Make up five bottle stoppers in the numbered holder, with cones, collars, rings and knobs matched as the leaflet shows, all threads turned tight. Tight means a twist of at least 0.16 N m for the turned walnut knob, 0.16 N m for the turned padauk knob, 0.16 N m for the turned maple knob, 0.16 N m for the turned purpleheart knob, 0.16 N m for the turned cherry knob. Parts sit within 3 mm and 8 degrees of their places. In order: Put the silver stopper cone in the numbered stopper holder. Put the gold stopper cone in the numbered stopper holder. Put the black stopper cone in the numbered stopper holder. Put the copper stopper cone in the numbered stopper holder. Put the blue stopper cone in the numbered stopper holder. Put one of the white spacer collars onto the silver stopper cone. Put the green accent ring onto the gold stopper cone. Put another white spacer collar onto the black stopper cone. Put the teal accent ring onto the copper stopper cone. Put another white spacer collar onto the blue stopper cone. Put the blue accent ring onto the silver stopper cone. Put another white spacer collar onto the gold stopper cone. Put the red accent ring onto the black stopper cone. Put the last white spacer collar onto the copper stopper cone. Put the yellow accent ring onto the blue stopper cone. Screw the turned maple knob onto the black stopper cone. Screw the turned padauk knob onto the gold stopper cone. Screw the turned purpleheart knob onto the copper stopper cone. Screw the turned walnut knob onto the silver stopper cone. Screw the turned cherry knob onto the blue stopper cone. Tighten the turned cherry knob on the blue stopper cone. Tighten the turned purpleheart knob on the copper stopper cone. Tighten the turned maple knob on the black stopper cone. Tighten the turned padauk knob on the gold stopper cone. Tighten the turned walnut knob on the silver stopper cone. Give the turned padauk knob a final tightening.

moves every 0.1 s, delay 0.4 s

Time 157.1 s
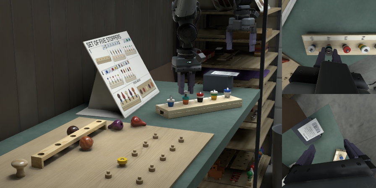C513 R602562704500600500576500435094e660461735 L539590635500600500596500529026e535490569

hold
hold
L499507500499500499500
L499514500498500499500
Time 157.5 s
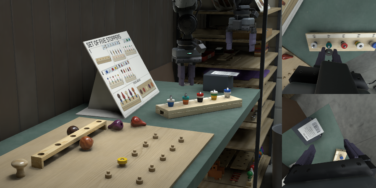C513 R602562704500600500576500435094e659461735 L539584635500600500596500529026e534485568

L500516500498500499500
L500515500
L500513500499500500500
L500511500
L500510500
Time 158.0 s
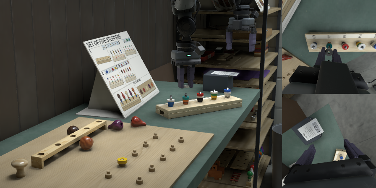C513 R601562704500600500576500435094e659461735 L538587635501600499596499529026e535487569

L500509500
L500505500
hold
hold
